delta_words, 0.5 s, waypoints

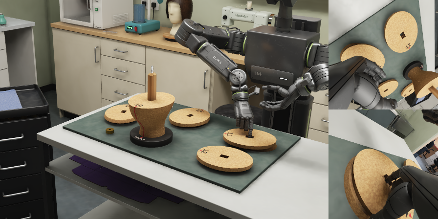R 321 694 1576, 0 100 -1, 15 -1 -99, 54, tips 13 -6 104, 13 85 105, 5 36 63, -8 34 56, -18 33 50. L 349 511 1462, -91 -3 41, 5 -100 3, 45, tips 13 -11 105, 17 -68 105, 3 -68 106, -11 -68 102, -23 -70 92. Base. Camera 1591, 1 36 93, 100 -2 0

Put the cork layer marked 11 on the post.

R right 0 tipaway 0 close 13t500507500i500490500m500500500r500500499l500500500 L up 1 open 1t500501501i500500500m500500500r500500500 B500500500
